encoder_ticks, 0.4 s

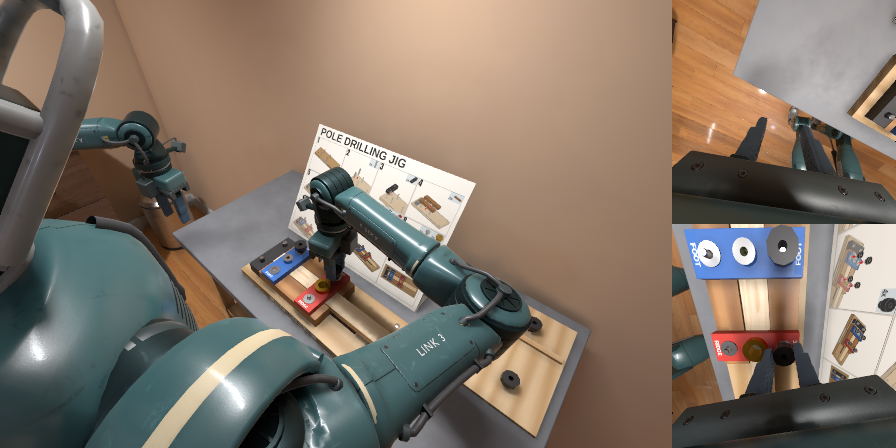R joints 72 29 -76 104 -104 98 164, 428 -89 90, -1 -1 -100, 100 -4 -1, 27. L joints 100 73 -100 123 -88 88 -130, 364 305 143, -1 0 -100, 1 -100 0, 47. Torso joints 411. Base. Camera 35 -318 618, 65 37 -66, 48 -88 -2
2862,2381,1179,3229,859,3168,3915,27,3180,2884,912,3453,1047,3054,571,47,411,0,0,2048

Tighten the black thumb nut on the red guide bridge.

2864,2377,1178,3228,856,3172,3930,37,3180,2884,912,3453,1047,3053,570,47,411,0,0,2048
